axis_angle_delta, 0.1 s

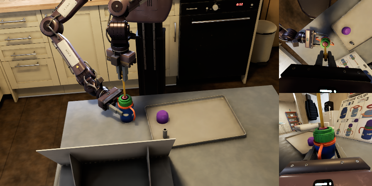R 507 -15 59, 50 86 -9, 87 -50 -1, 60. L 507 -13 230, 4 0 -100, 42 91 1, 14. Base. Camera 1483 274 974, -75 -17 -63, -18 98 -5

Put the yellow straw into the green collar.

right position: 0.0 0.0 -0.1; gripper: 5.1
left position: 0.1 0.0 -0.4; gripper: 0.0
base: 0.0 0.0 0.0
